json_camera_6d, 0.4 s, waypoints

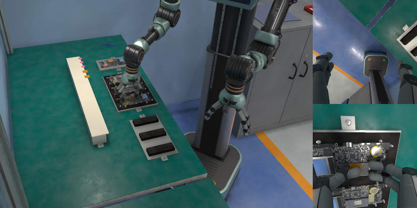R -133 -29 1644, -15 81 57, -91 12 -41, 13, tips 0 -15 129, 12 15 130, -12 15 130. L 250 70 1231, -4 79 62, -87 -33 37, 126, tips 0 75 145, 12 -74 147, -12 -74 147. Base. Camera 1004, 4 -79 -61
{"right": {"position": [-0.133, -0.029, 1.644], "rotation": [0.394, 0.578, -0.714, -0.907, 0.118, -0.405], "gripper": 0.013, "thumb": [0.000, -0.015, 0.129], "index": [0.012, 0.015, 0.130], "middle": [-0.012, 0.015, 0.130]}, "left": {"position": [0.250, 0.070, 1.231], "rotation": [-0.495, 0.520, -0.696, -0.868, -0.330, 0.370], "gripper": 0.126, "thumb": [0.000, 0.075, 0.145], "index": [0.012, -0.074, 0.147], "middle": [-0.012, -0.074, 0.147]}, "base": [0.000, 0.000, 0.000]}

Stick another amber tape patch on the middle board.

{"right": {"position": [-0.148, -0.046, 1.642], "rotation": [0.510, 0.548, -0.662, -0.848, 0.195, -0.492], "gripper": 0.029, "thumb": [0.000, -0.024, 0.131], "index": [0.012, 0.021, 0.130], "middle": [-0.012, 0.021, 0.130]}, "left": {"position": [0.249, 0.070, 1.231], "rotation": [-0.495, 0.520, -0.696, -0.868, -0.329, 0.372], "gripper": 0.126, "thumb": [0.000, 0.075, 0.145], "index": [0.012, -0.074, 0.147], "middle": [-0.012, -0.074, 0.147]}, "base": [0.000, 0.000, 0.000]}
